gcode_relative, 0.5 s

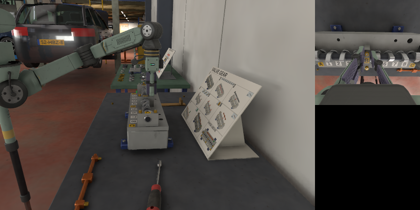R 775 71 179, 0 0 -100, 2 -100 0, 16. Base. Camera 729 -797 418, 8 94 -33, 100 -8 2

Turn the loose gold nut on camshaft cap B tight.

G91 G1 X1.1 Y1.2 Z0.8 A0.0 B0.0 C41.0 S16.3
